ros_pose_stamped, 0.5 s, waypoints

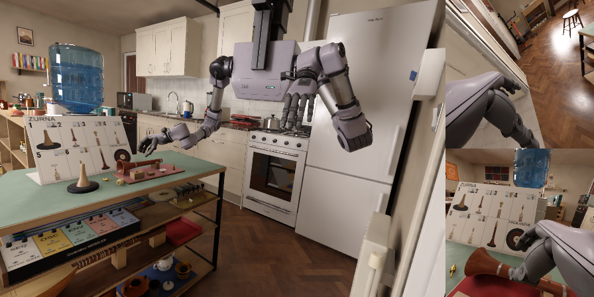R 294 -495 109, 48 -33 -81, -21 -94 26, 42, tips 15 19 124, 23 76 125, 5 77 125, -13 77 122, -35 78 109. L 403 224 341, 0 0 -100, -100 0 0, 96, tips 15 12 123, 26 -105 124, 5 -106 125, -16 -106 122, -40 -102 103. Base. Camera 1084 338 377, -88 -43 -20, -46 89 8
right_pose: {position: {x: 0.2939, y: -0.4953, z: 0.1094}, orientation: {x: 0.949, y: -0.068, z: 0.265, w: 0.156}}
right_gripper: {position: 0.0423}
right_thumb: {thumb_x: 0.0149, thumb_y: 0.0190, thumb_z: 0.1240}
right_index: {index_x: 0.0231, index_y: 0.0759, index_z: 0.1252}
right_middle: {middle_x: 0.0050, middle_y: 0.0769, middle_z: 0.1249}
right_ring: {ring_x: -0.0135, ring_y: 0.0772, ring_z: 0.1218}
right_little: {little_x: -0.0345, little_y: 0.0778, little_z: 0.1095}
left_pose: {position: {x: 0.4034, y: 0.2239, z: 0.3411}, orientation: {x: 0.706, y: -0.708, z: 0.002, w: 0.000}}
left_gripper: {position: 0.0960}
left_thumb: {thumb_x: 0.0150, thumb_y: 0.0120, thumb_z: 0.1231}
left_index: {index_x: 0.0259, index_y: -0.1054, index_z: 0.1244}
left_middle: {middle_x: 0.0050, middle_y: -0.1062, middle_z: 0.1253}
left_ring: {ring_x: -0.0161, ring_y: -0.1063, ring_z: 0.1217}
left_little: {little_x: -0.0397, little_y: -0.1020, little_z: 0.1032}
base: {forward: 0.0000, left: 0.0000, turn_left: 0.000}

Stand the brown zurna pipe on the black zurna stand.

right_pose: {position: {x: 0.2948, y: -0.4959, z: 0.1016}, orientation: {x: 0.949, y: -0.069, z: 0.264, w: 0.155}}
right_gripper: {position: 0.0446}
right_thumb: {thumb_x: 0.0148, thumb_y: 0.0171, thumb_z: 0.1240}
right_index: {index_x: 0.0233, index_y: 0.0766, index_z: 0.1253}
right_middle: {middle_x: 0.0050, middle_y: 0.0770, middle_z: 0.1251}
right_ring: {ring_x: -0.0139, ring_y: 0.0778, ring_z: 0.1218}
right_little: {little_x: -0.0341, little_y: 0.0775, little_z: 0.1095}
left_pose: {position: {x: 0.4034, y: 0.2240, z: 0.3412}, orientation: {x: 0.706, y: -0.708, z: 0.002, w: 0.000}}
base: {forward: 0.0002, left: -0.0003, turn_left: 0.000}
